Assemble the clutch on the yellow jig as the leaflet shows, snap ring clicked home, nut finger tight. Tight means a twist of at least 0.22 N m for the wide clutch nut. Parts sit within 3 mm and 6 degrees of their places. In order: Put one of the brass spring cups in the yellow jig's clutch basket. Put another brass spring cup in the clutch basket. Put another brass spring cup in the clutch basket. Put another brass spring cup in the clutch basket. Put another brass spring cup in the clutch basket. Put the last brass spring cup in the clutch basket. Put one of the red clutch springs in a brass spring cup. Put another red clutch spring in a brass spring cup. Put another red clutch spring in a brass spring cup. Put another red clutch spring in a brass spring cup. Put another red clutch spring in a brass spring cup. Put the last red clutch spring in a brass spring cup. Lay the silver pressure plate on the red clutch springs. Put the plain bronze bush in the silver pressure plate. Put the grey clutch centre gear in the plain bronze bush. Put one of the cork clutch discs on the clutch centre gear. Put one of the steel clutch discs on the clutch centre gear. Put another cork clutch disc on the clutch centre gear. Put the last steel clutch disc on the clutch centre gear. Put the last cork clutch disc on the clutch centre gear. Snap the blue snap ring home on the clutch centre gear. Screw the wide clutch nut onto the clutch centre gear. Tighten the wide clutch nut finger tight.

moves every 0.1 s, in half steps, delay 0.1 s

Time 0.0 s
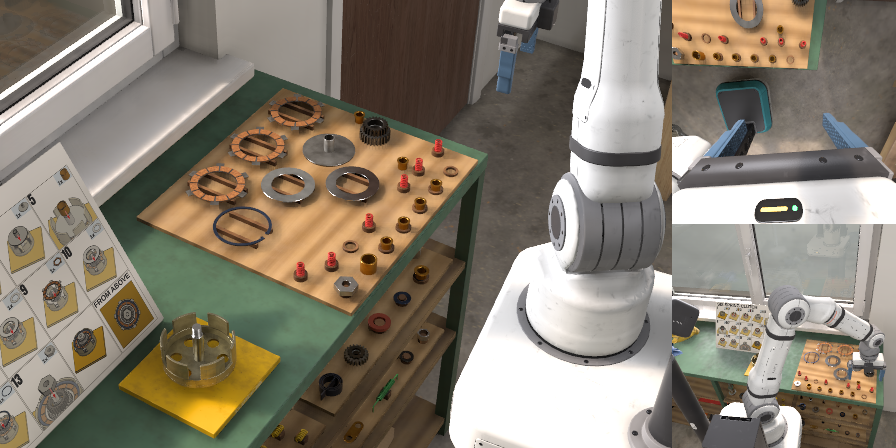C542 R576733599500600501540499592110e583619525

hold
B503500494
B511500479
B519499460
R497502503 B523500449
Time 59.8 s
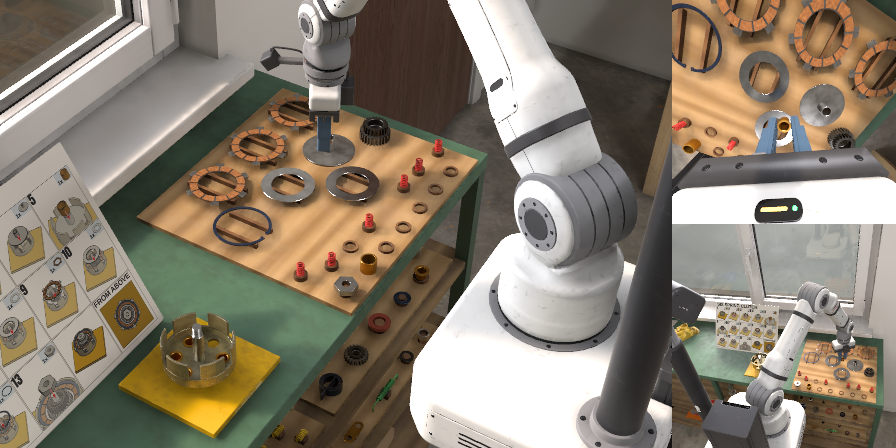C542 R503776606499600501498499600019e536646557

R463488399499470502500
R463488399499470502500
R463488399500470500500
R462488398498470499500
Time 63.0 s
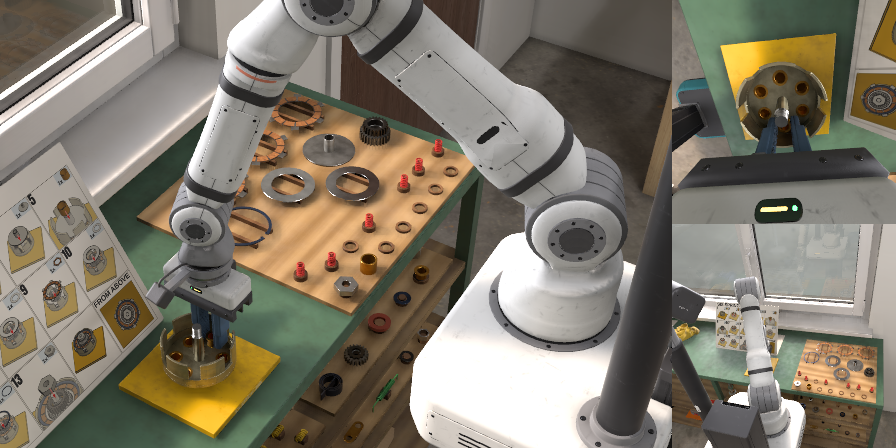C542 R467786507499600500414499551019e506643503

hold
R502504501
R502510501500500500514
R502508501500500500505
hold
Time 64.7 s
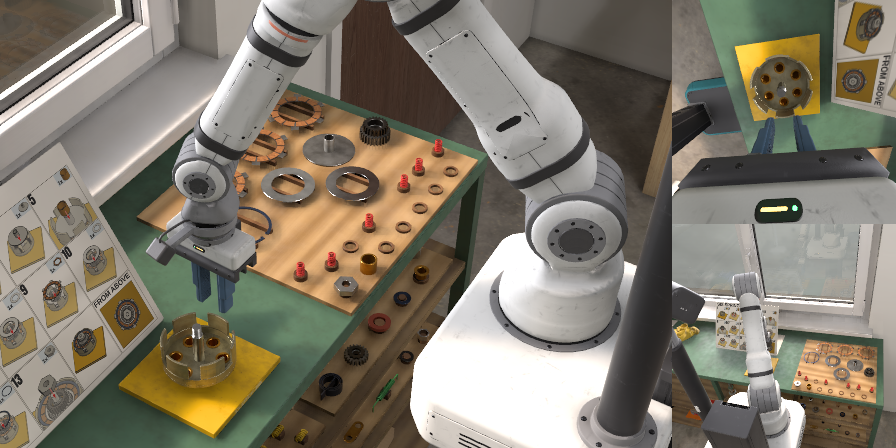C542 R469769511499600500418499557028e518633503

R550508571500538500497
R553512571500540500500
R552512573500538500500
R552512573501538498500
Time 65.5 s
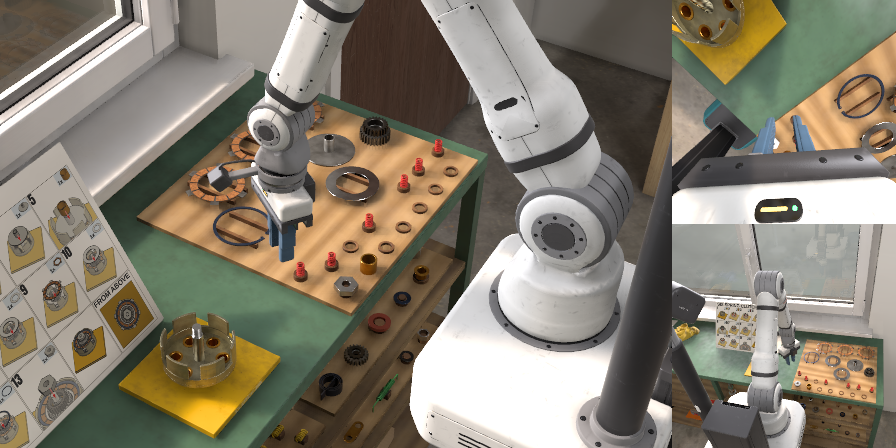C542 R491774542498600500461499592025e526631521

R530536541501522498500
R517538521500512500500
R504532508500504500500
R500520500
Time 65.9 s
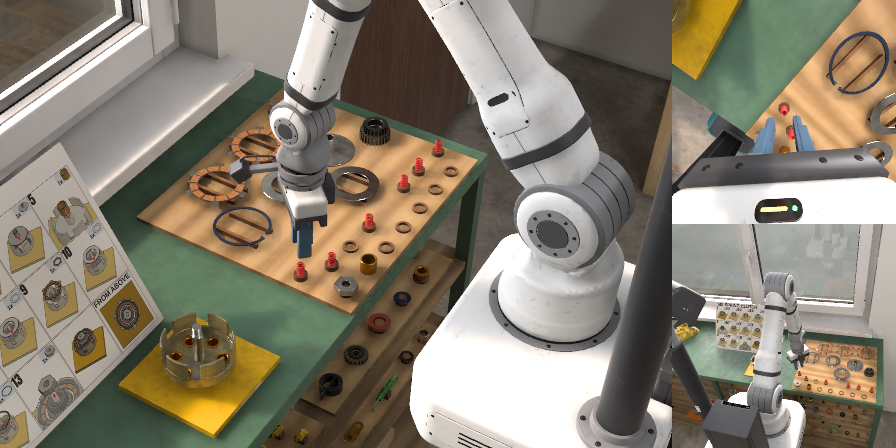C542 R496780549499600500474500597025e525635530

hold
R500500500
hold
R500500500
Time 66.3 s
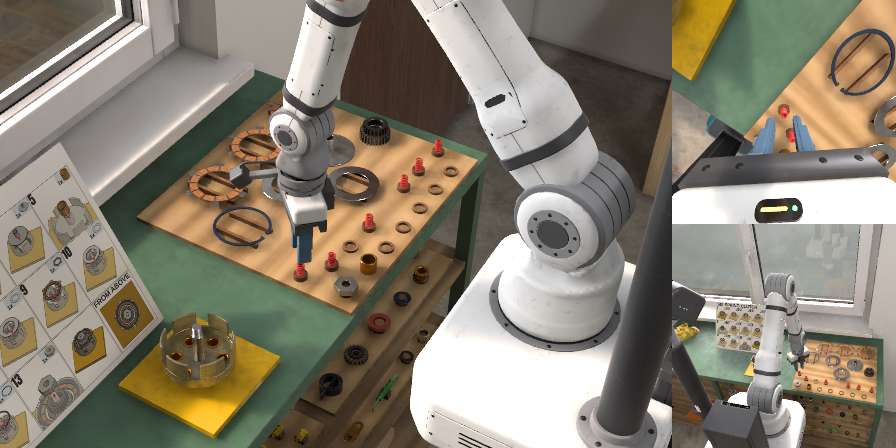C542 R496783549499600500474500597025e523637531

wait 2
R500518500
R500534500
R500538500
R500530500
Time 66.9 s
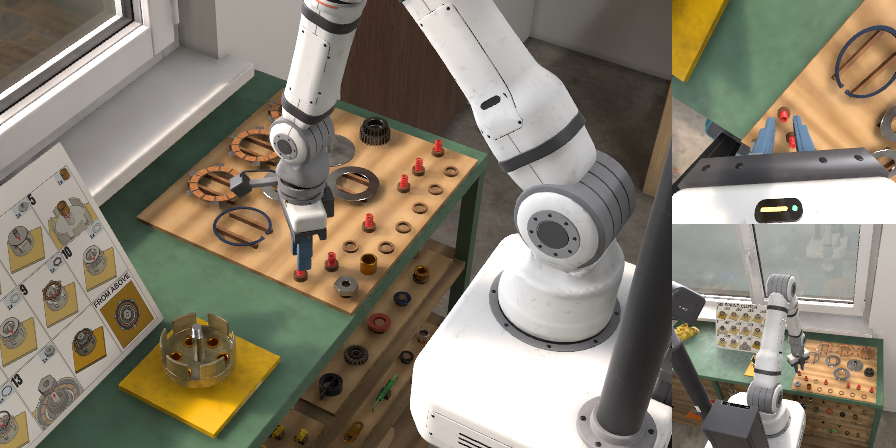C542 R496787549499600500474500597025e521640533

R501516498
hold
R500500500
R500500500500500500483
hold
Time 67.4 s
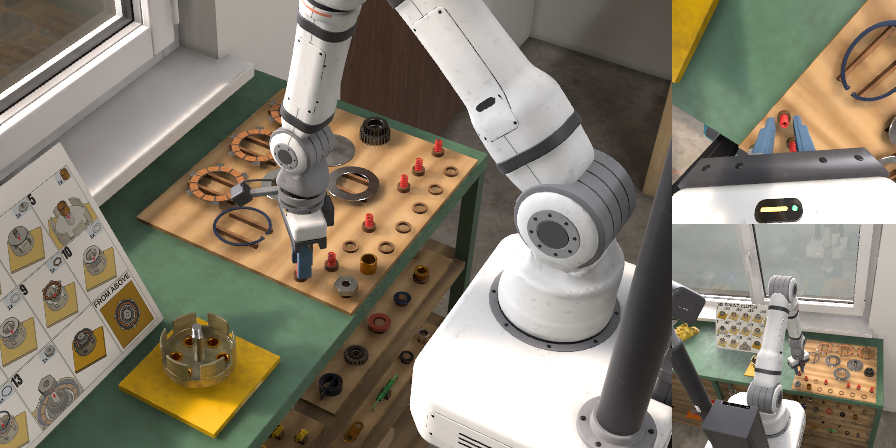C542 R496790549499600500474500597025e518643535

hold
hold
hold
hold
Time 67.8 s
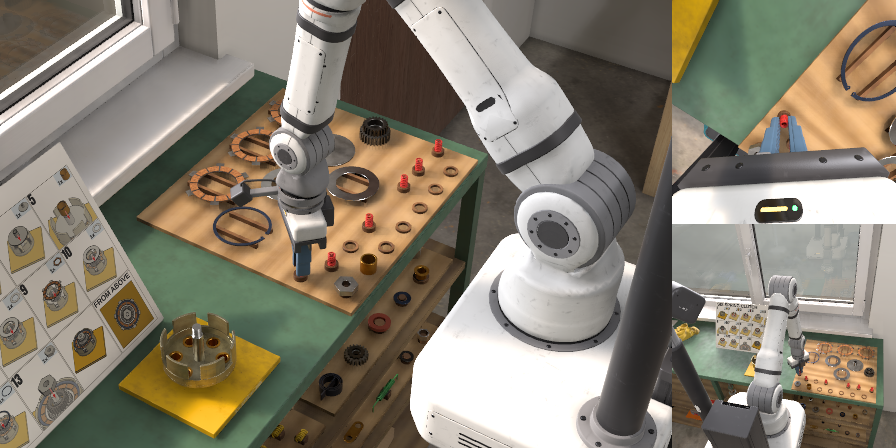C542 R496791549499600500474500597011e518643535

hold
R500500500500500500496
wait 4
R500478500
R497456498
R490440483500492500500
R477438467500482500500
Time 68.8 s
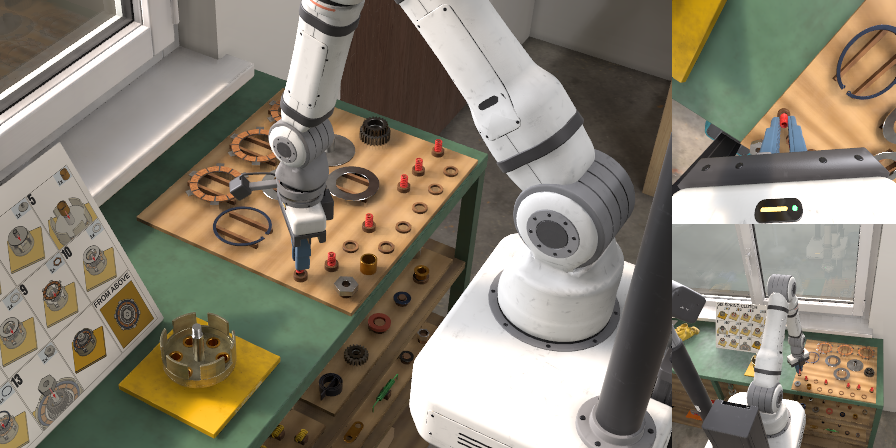C542 R496786549499600500474500597011e521640533

R462446449500472500500
R454460436500464500500
R452466432500462500500
R450466431500464500500
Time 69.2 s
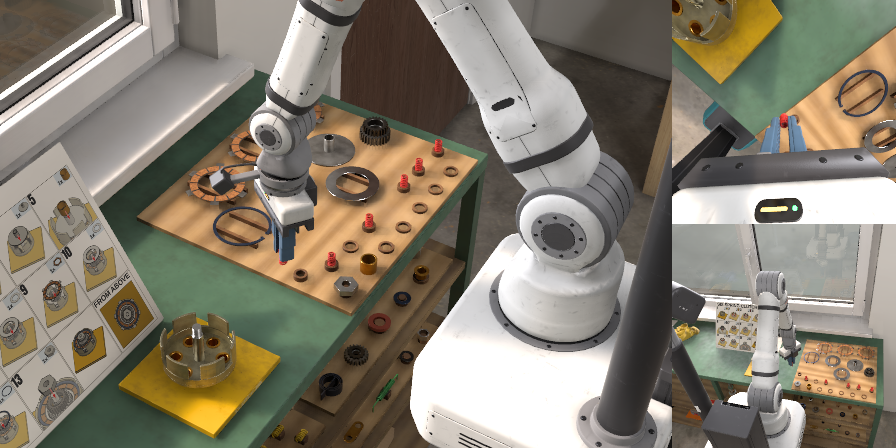C542 R490776541499600500459499591011e524632521

R450466431500464500500
R452468430500462500500
R453474431500462500500
R452480432497462500500
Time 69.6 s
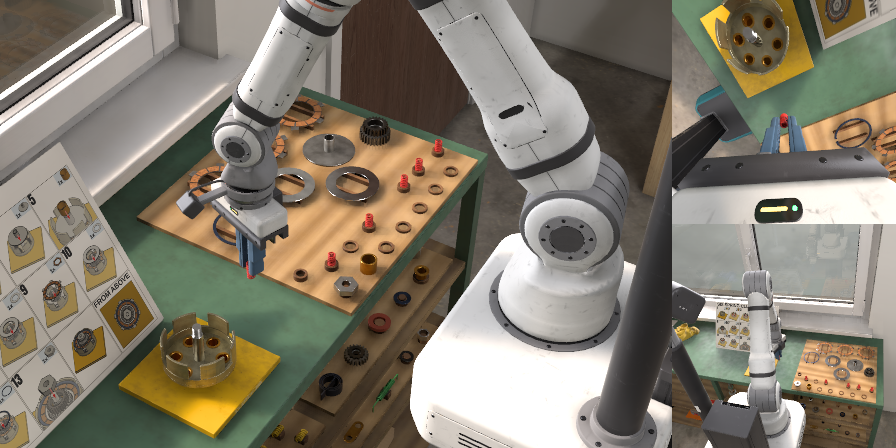C542 R478768524499600501433499574011e524630510

R453494435497464500500
R458510441500466500500
R473540462500480500500
R487562484499492502500
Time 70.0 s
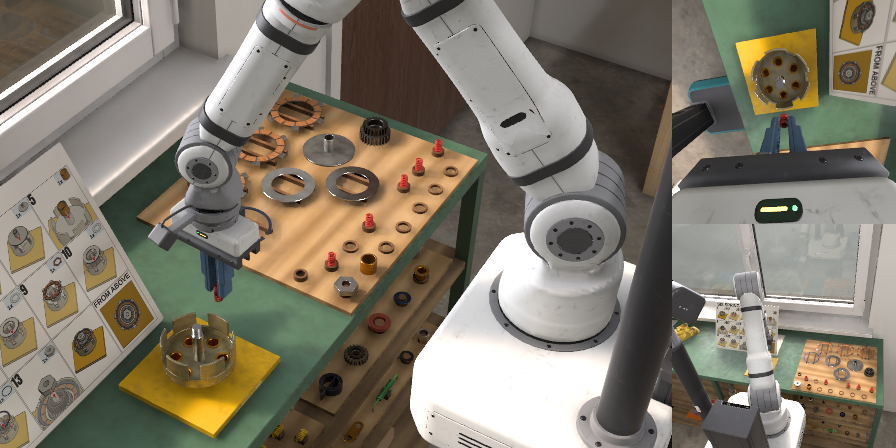C542 R469766510499600501416499554011e520631502

R497560498
R500540500
R503518500
hold
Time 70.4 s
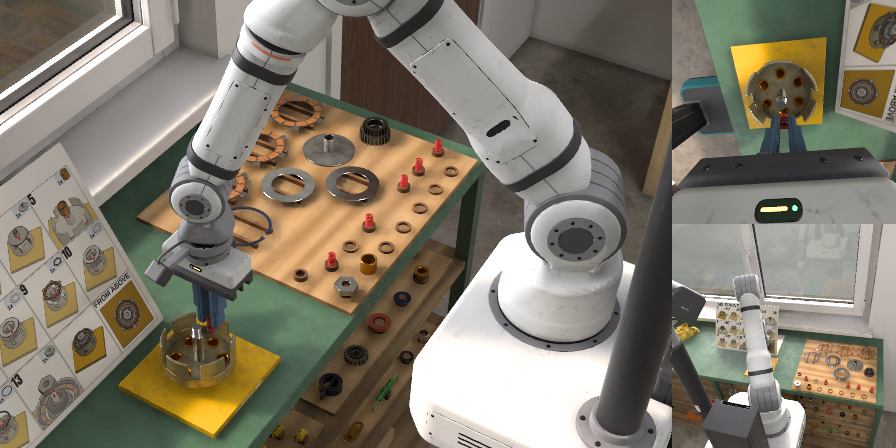C542 R467777508499600500414499551011e512638502

hold
hold
R500512500
R500524500
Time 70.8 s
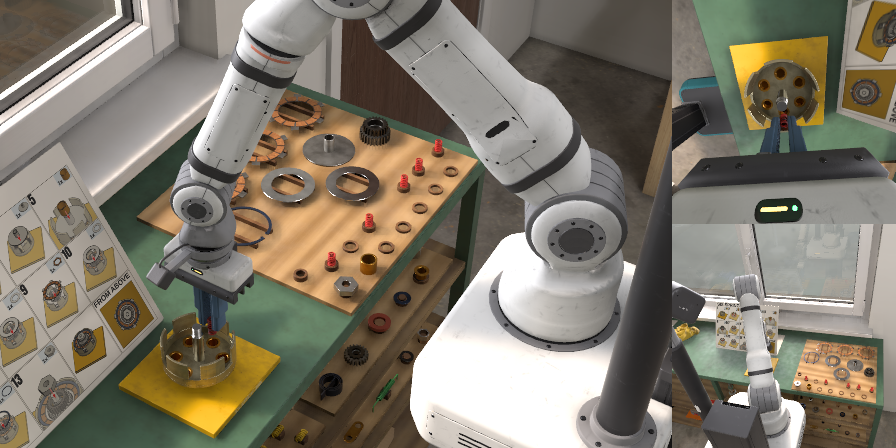C542 R467778508499600500414499551011e511638502

R500526500
R500518500
R500512500
R500510500
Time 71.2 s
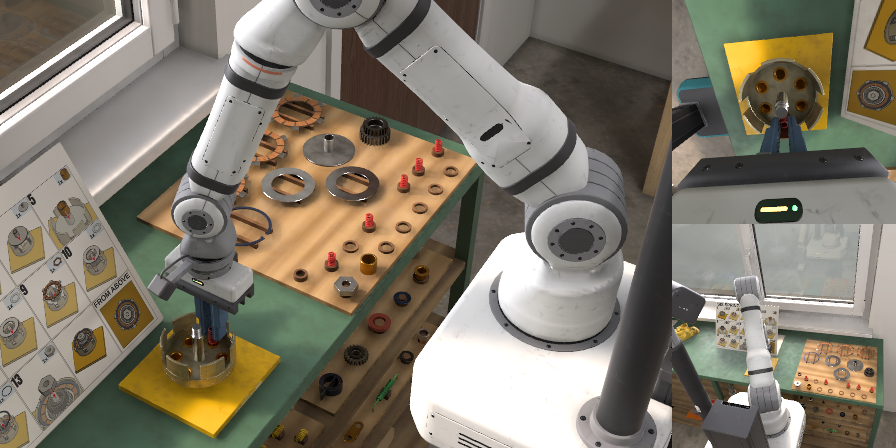C542 R467783508499600500414499551011e508641503

hold
hold
hold
R500508500
R500516500500500500514
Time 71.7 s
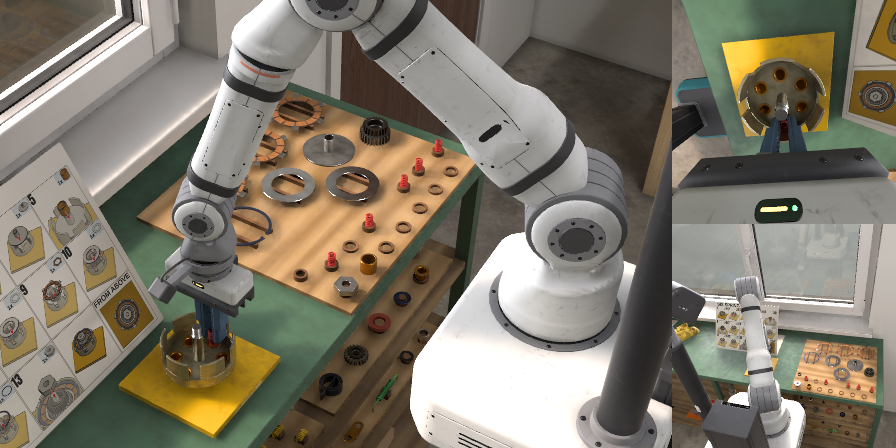C542 R467784508499600500414499551011e507642503

R500514500500500500506
hold
hold
hold
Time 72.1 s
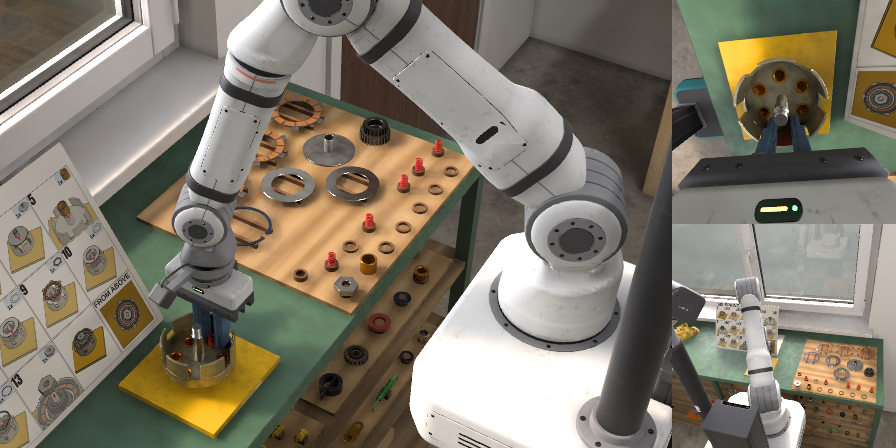C542 R467787508499600500414499551017e506644503

hold
R500478500
R500452500
R502422501
